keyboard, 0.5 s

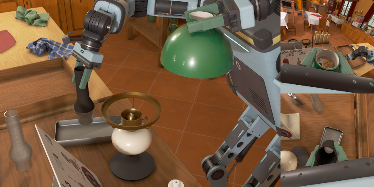R -207 602 998, -33 91 -25, -61 -1 79, 40. L 112 279 720, -96 26 2, 2 0 100, 57. Base. Camera 825, 0 54 84, 100 0 0

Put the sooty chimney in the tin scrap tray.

R> d1 f12 s4 x6 L> x5
